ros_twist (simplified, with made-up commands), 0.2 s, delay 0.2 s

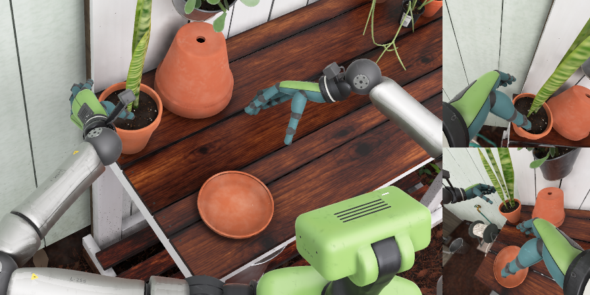R 520 83 250, -56 48 -67, 73 67 -14, 96, tips 15 -12 123, 21 106 124, 4 106 125, -13 107 122, -28 104 102. L 566 430 223, 66 -37 -65, -56 -82 -11, 96, tips 15 12 123, 21 -106 124, 4 -106 125, -13 -107 122, -28 -104 102. Camera -432 336 1493, 57 -10 -81, 1 -99 13

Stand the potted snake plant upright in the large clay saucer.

right_twist: {linear: {x: 0.061, y: 0.103, z: -0.172}, angular: {x: 0.52, y: 0.26, z: -0.19}}
right_gripper: {position: 0.096}
right_thumb: {thumb_x: 0.000, thumb_y: 0.000, thumb_z: 0.000}
right_index: {index_x: 0.000, index_y: 0.000, index_z: 0.000}
right_middle: {middle_x: 0.000, middle_y: 0.000, middle_z: 0.000}
right_ring: {ring_x: 0.000, ring_y: 0.000, ring_z: 0.000}
right_little: {little_x: 0.000, little_y: 0.000, little_z: 0.000}
left_twist: {linear: {x: -0.053, y: 0.012, z: -0.149}, angular: {x: -0.48, y: -0.53, z: -0.06}}
left_gripper: {position: 0.096}
left_thumb: {thumb_x: 0.000, thumb_y: 0.000, thumb_z: 0.000}
left_index: {index_x: 0.000, index_y: 0.000, index_z: 0.000}
left_middle: {middle_x: 0.000, middle_y: 0.000, middle_z: 0.000}
left_ring: {ring_x: 0.000, ring_y: 0.000, ring_z: 0.000}
left_little: {little_x: 0.000, little_y: 0.000, little_z: 0.000}
